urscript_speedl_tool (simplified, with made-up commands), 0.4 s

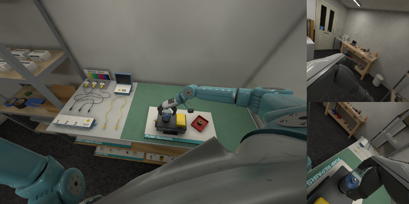R 88 605 397, 1 100 0, -100 1 10, 61, tips 15 9 124, 21 85 126, 4 85 126. L -538 215 95, -68 48 55, 62 0 78, 96, tips 15 12 123, 21 -106 124, 4 -106 125. Base. Head -26 51. Camera 1572, 0 78 63, 100 0 0

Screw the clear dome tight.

right: speedl(in_tool([-0.001, -0.002, -0.002, -0.01, -0.01, -1.86]), a=5)
right: rq_move(93)
right: set_thumb([0.000, 0.000, 0.000])
right: set_index([0.000, 0.000, 0.000])
right: set_middle([0.000, 0.000, 0.000])
left: speedl(in_tool([0.000, 0.000, 0.000, 0.00, 0.00, 0.00]), a=5)
left: rq_move(0)
left: set_thumb([0.000, 0.000, 0.000])
left: set_index([0.000, 0.000, 0.000])
left: set_middle([0.000, 0.000, 0.000])
set_base([0.000, 0.000, 0.000])
set_head([0.00, 0.00])
